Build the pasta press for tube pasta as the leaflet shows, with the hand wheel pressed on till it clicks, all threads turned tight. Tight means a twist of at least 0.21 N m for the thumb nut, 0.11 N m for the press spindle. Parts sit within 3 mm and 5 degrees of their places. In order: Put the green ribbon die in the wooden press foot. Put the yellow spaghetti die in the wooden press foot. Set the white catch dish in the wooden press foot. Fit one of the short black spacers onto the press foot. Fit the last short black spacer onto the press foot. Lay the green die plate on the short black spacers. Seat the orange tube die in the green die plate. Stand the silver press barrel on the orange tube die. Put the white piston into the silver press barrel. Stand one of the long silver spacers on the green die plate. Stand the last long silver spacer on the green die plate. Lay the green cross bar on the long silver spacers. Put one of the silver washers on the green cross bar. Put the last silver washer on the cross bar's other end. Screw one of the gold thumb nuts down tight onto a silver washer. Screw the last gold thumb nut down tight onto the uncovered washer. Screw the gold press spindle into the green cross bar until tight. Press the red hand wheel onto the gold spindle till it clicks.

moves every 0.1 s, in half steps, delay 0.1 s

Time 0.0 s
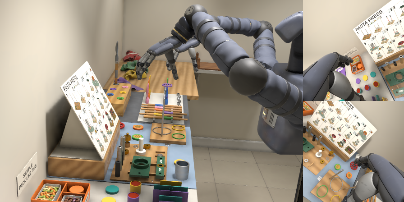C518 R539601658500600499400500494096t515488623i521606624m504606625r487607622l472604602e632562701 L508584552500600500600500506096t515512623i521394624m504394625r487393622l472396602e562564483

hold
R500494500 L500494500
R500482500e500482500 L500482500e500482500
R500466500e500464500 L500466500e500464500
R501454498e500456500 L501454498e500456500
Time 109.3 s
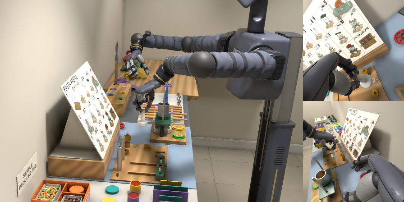C518 R493622710549573452430500429062t514508624i524585625m506585625r490540566l478539560e557597786 L499641638500600491600501507010t515465624i524440625m506441625r490459557l478459552e543576566

L544456581
L548460579
L553464576t501487496m500507497r499498499
L556468571i498507498e484480573
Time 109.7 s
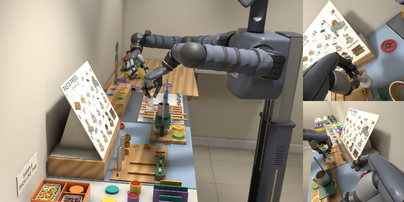C518 R494622710548573452430500429062t514508624i524585625m506585625r490540566l478539560e557597786 L508631656500600491600501507010t515465624i524440625m506441625r490458556l478458551e537571582

L559476565e488480571
L551490552
L533508533
L515514514
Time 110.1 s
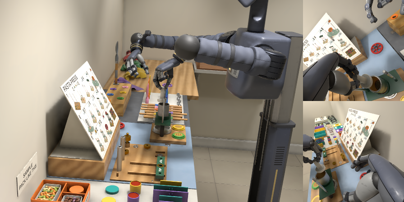C518 R494622710548573452430500429062t514508624i524585625m506585625r490540566l478539560e557597786 L520626670499600491600501507010t515465624i523440625m506441625r490457556l478458551e534568596

L503508502
L501502498
hold
hold
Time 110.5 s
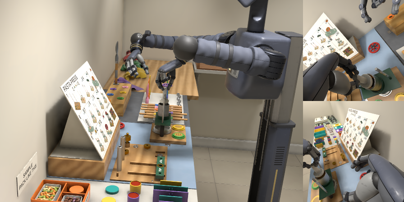C518 R493622710548573452430500429062t514508624i524585625m506585625r490540566l478539560e557597786 L522628672500600491600501507010t515465624i523440625m506441625r490457556l478458551e534569599

L500500500502500501500
L501500498504500501500
L501508498
L501514498502500501500
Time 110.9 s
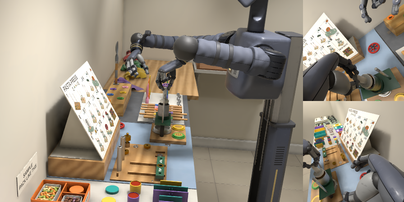C518 R494622710548573452430500429062t514508624i524585625m506585625r490540566l478539560e557597786 L522628672499600492600501507010t515465624i523440625m506441625r490457556l478458551e534569598

L501518498
L500518500
L500524500
L500532500
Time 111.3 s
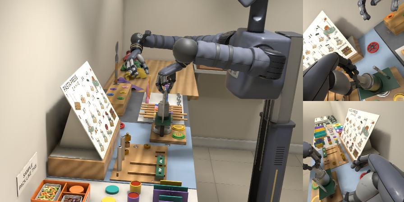C518 R494622710548573452430500429062t514508624i524585625m506585625r490540566l478539560e557597786 L522632672499600493600502507010t515465624i523440625m506441625r490457556l478458551e534571598

L500542500
L500550500t500487496m500506498e498522509
L501542498
L500526500
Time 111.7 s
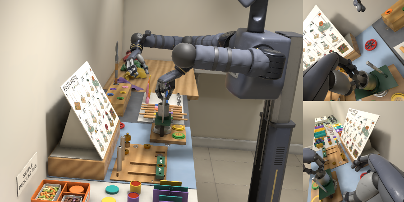C518 R494622710548573452430500429062t514508624i524585625m506585625r490540566l478539560e557597786 L522641672499600493600502507010t515465624i523440625m506441625r490457556l478458551e533576599

hold
L501502498
hold
hold
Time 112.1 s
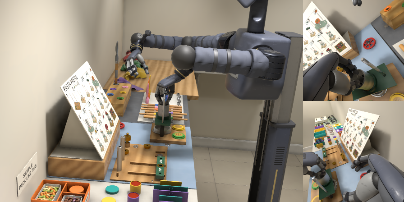C518 R494622710548573452430500429062t514508624i524585625m506585625r490540566l478539560e557597786 L522645672499600493600502507010t514465624i523440625m506441626r490457556l478458551e533578600

L500500500t500490497i499505498m500505498
Lt500497499i500502499m500502499
Lt500501500i500499500m500499500
Lt500502500i500498500m500498500
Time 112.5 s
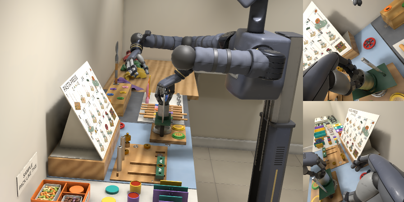C518 R494622710548573452430500429062t514508624i524585625m506585625r490540566l478539560e557597786 L522645672499600493600502507011t514466624i523440625m506440626r490457556l478458551e533578599

Lt500503500i500496500m500497500
Lt500504500i500496500m500496500
Lt500508500i500493500m500492500r500502504l501502502
Lt501507500r500501503l501503503
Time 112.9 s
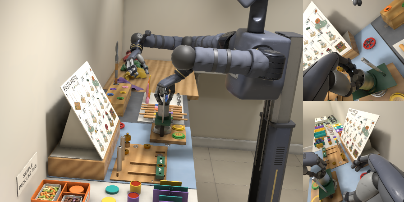C518 R494622710548573452430500429062t514508624i524585625m506585625r490540566l478539560e557597786 L522645672499600493600502507018t514469624i523436625m506437626r490457556l478458551e533578599

Lt501507500i500496500r500502507l501502506
Lt501507501i501496501r500501504
Lt501508501i501496501l500500503
Lt501508501i501495501r500500502l500500502
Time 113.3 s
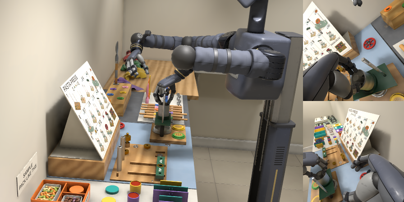C518 R494622710548573452430500429062t514508624i524585625m506585625r490540566l478539560e557597786 L522644672499600493600502507026t515473624i523433625m506430626r490459562l479461557e533578599

L502498501t501508501
L502484501t500505501i501495501r500500502l501500502
L497468500t500498500i500499500r500500502
L484464498i500502500l500500501
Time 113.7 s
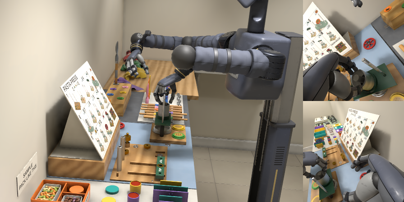C518 R494622710548573452430500429062t514508624i524585625m506585625r490540566l478539560e557597786 L522643672499600493600502507036t516480625i524428626m506430626r490459564l479461559e533577599

L466470492t500497500r500501501
L445486470
L429498445503500500500t499499500e511494433
L429506425e517496422
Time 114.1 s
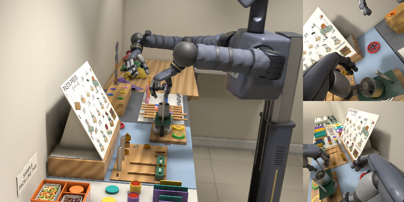C518 R494622710548573452430500429062t514508624i524585625m506585625r490540566l478539560e557597786 L515637669499600493600502507032t516477625i524430626m506430626r490460566l478461560e534574595

L436508413503500500500e523502414
L444512409503500500500e528504413
L449512408504500501500
L453512406
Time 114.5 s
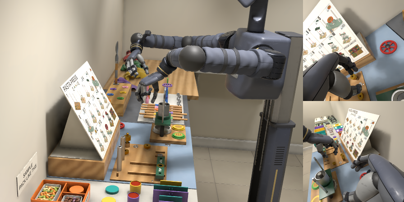C518 R494622710548573452430500429062t514508624i524585625m506585625r490540566l478539560e557597786 L501639651500600495600501507032t515477625i524430626m506430626r490460566l478461560e539574576

L456514403
L460516401503500500500e542506432
L460518401e544502436
L463518401503500500500
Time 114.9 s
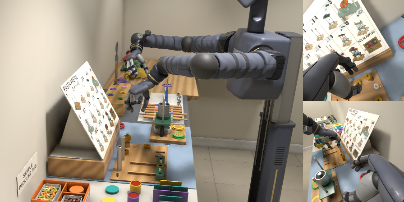C518 R493622710548573452430500429062t514508624i524585625m506585625r490540566l478539560e557597786 L491642630500600497600501507032t515477625i524430626m506430626r490460566l478461560e547576560

L466522403
L469526406502500501500
L474528415503500500500
L483528439e520510480
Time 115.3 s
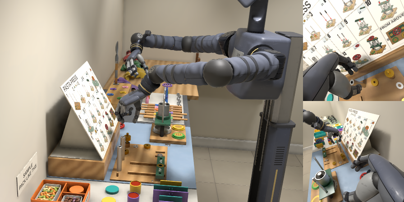C518 R494622710548573452430500429062t514508624i524585625m506585625r490540566l478539560e557597786 L483647608500600499600500506032t515477625i524430626m506430626r490460566l478461560e557579548

L490524467e509506492
L495514486e502506497
Le501504498
hold
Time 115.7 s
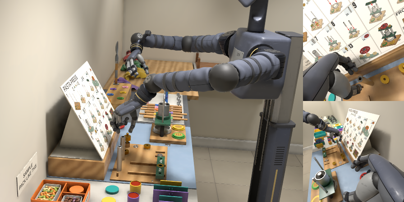C518 R494622710548573452430500429062t514508624i524585625m506585625r490540566l478539560e557597786 L480652599500600500600500506032t515477625i524430626m506430626r490460566l478461560e560581545

L502500501
L502502501
L500512503500498503500
L498524503
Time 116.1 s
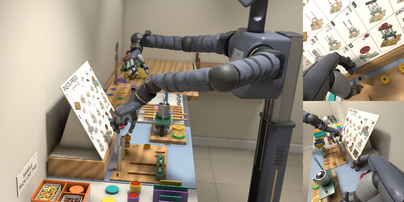C518 R494622710548573452430500429062t514508624i524585625m506585625r490540566l478539560e557597786 L480653599500600500600500507032t515477625i524430626m506430626r490460566l478461560e560581545

L498534503
L499538502
L500532500
L501522498e498506503
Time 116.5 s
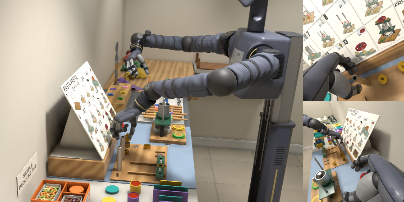C518 R494622710548573452430500429062t514508624i524585625m506585625r490540566l478539560e557597786 L480660600499600500600501507032t515477625i524430626m506430626r490460566l478461560e559585546

L502512501e499500502
hold
hold
hold
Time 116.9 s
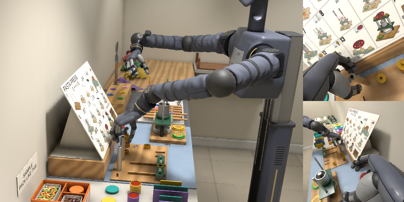C518 R494622710548573452430500429062t514508624i524585625m506585625r490540566l478539560e557596786 L480662600499600500600501507032t515477625i524430626m506430626r490460566l478461560e559586547

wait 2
Lt500494500i500507500m500506500
hold
Lt500494500i499507500m500506500
Lt500495500i499507500m500506500
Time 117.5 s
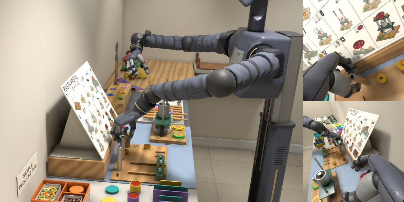C518 R494622710548573452430500429062t514508624i524585625m506585625r490540566l478539560e557596786 L480662600499600500600501507021t515472625i524436626m506436626r490460566l478461560e559586547

Lt500495500i500507500m500506500
Lt500495499i500507499m500506499
Lt500498499i500503499m500502499
Lt501493498i499504499m500504498r500500499l501500499
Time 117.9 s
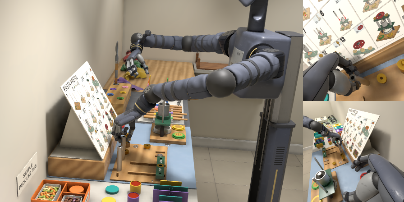C518 R494622710548573452430500429062t514508624i524585625m506585625r490540566l478539560e557596786 L480662600499600500600501507012t515469625i524443626m506441626r490460566l478461560e559586547

Lt501487496i499505498m500506497r500500497l501500497
Lt502484495i498507497m499507497
L500488500r500500497l501500497
L500470500m499508497r500500497l501499497
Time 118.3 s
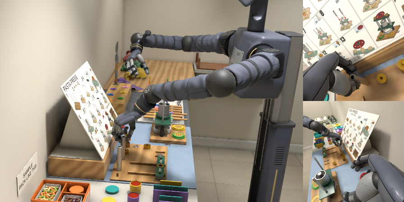C518 R494622710548573452430500429062t514508624i524585625m506585625r490540566l478539560e557596786 L480662600499600500600501507010t515467624i524443625m506441625r490460563l479461557e559586547

L502446501i499508498
L505424506t501486496r500500497l500500498
Re499500502 L510410520l500500498e502452497
L519408537i498507497r500499497l500500498e495452506
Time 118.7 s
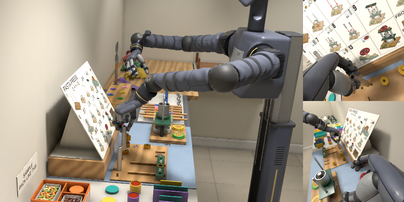C518 R494622710548573452430500429062t514508624i524585625m506585625r490540566l478539560e557596786 L481649601499600500600501507009t516467624i524444626m505442626r490460560l479461554e560582545

Re500504500 L529412555e490456513
L532420567t500485495r500499498l500499499e484458521
L537432574e478462529
L539438580
